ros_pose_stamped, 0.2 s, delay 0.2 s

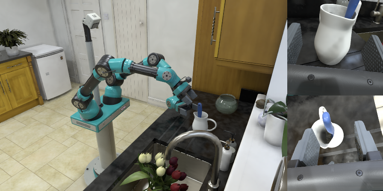R 842 -160 1172, 78 -4 -63, -15 -98 -12, 56. L 814 -42 1025, 86 -49 14, -50 -87 0, 94. Camera 1121 -1214 1748, -44 78 -46, 88 48 -3
right_pose: {position: {x: 0.8417, y: -0.1600, z: 1.1717}, orientation: {x: -0.898, y: 0.093, z: -0.430, w: 0.024}}
right_gripper: {position: 0.0559}
left_pose: {position: {x: 0.8137, y: -0.0423, z: 1.0250}, orientation: {x: 0.633, y: -0.168, z: 0.730, w: 0.196}}
left_gripper: {position: 0.0940}

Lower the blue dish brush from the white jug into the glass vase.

right_pose: {position: {x: 0.8568, y: -0.1476, z: 1.1804}, orientation: {x: -0.904, y: 0.160, z: -0.393, w: 0.057}}
left_pose: {position: {x: 0.8132, y: -0.0432, z: 1.0251}, orientation: {x: 0.633, y: -0.166, z: 0.731, w: 0.193}}
